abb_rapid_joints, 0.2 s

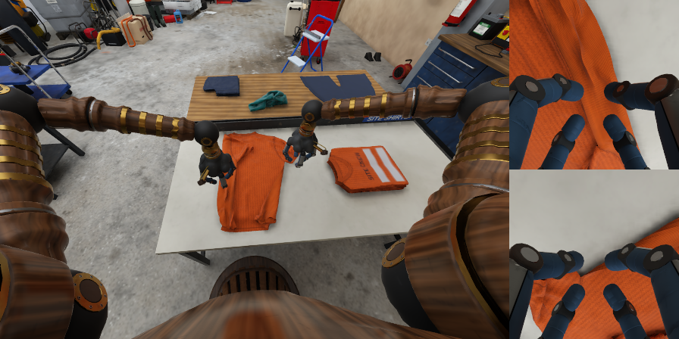R joints 52 96 -113 110 88 -66 -24, 625 -267 136, -1 1 -100, 14 99 1, 40, tips 0 -30 179, 30 0 179, 0 30 179, -30 0 179. L joints 39 96 -112 124 82 -68 17, 533 113 148, 1 0 -100, -38 93 0, 39, tips 0 29 179, 30 0 179, 0 -30 179, -30 0 179. Torso joints 400. Base. Head -5 55. Camera 109 -7 814, 57 -5 -82, -9 -100 0
T_ROB_R: MoveAbsJ [51.5,96.2,-113.1,110.5,88.1,-66.0,-23.7], vmax, fine, tool0;
T_ROB_R: g_MoveTo 40.0;
T_ROB_R: Set_thumb [0.0,-29.9,178.9];
T_ROB_R: Set_index [30.0,-0.1,178.6];
T_ROB_R: Set_middle [0.0,29.8,179.1];
T_ROB_R: Set_ring [-29.6,0.1,178.6];
T_ROB_L: MoveAbsJ [38.8,96.1,-112.0,123.6,82.1,-68.2,17.4], vmax, fine, tool0;
T_ROB_L: g_MoveTo 39.5;
T_ROB_L: Set_thumb [0.0,29.5,178.7];
T_ROB_L: Set_index [30.0,0.3,178.6];
T_ROB_L: Set_middle [0.2,-29.6,178.8];
T_ROB_L: Set_ring [-29.6,-0.2,179.0];
Set_torso [400.2];
Set_base [0.0,0.0,0.0];
Set_head [-5.0,54.9];

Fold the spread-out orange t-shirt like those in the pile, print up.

T_ROB_R: MoveAbsJ [50.7,95.4,-112.8,106.0,88.7,-66.7,-29.1], vmax, fine, tool0;
T_ROB_R: g_MoveTo 39.5;
T_ROB_R: Set_thumb [0.0,-30.0,178.6];
T_ROB_R: Set_index [30.1,0.0,178.5];
T_ROB_R: Set_middle [0.0,29.9,179.0];
T_ROB_R: Set_ring [-29.2,0.1,178.7];
T_ROB_L: MoveAbsJ [38.7,95.3,-112.3,127.3,80.1,-69.1,25.9], vmax, fine, tool0;
T_ROB_L: g_MoveTo 39.6;
T_ROB_L: Set_index [30.1,0.2,178.6];
T_ROB_L: Set_middle [0.2,-29.6,178.9];
T_ROB_L: Set_ring [-29.8,0.0,178.7];
Set_base [0.1,0.0,0.0];
Set_head [-5.1,55.0];
